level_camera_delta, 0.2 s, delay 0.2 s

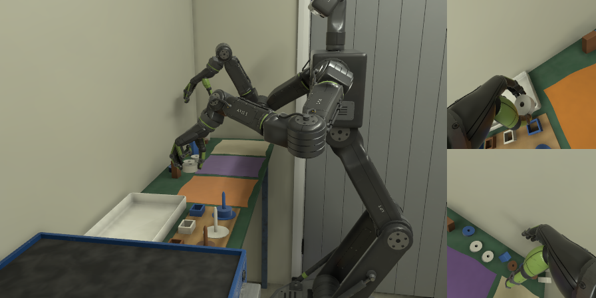R -106 275 1699, 0 100 0, -98 0 18, 96, tips 15 -12 123, 21 106 124, 4 106 125, -13 107 122, -28 104 102. L -113 389 1180, -2 100 0, 99 2 -11, 41, tips 15 -17 124, 24 -72 125, 6 -73 126, -10 -43 56, -22 -42 51. Base. Camera 532, -1 28 96, 100 2 0

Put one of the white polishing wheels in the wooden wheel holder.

R500500500 L535502423499493499485t501488498i499507499m500506497r500500500l500500500 B500500500
